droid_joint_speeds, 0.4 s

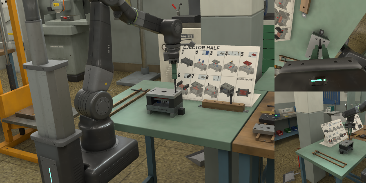R joints 12 22 90 0 68 -131, 464 -154 190, 0 0 -100, -87 -49 0, 12. Torso joints 456. Base. Camera -932 -913 652, 78 54 -31, 55 -83 -8

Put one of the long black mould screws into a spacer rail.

[0.00, 0.02, 0.03, 0.00, -0.06, 0.00, 1.00, 0.000, 0.000, 0.000, 0.000]
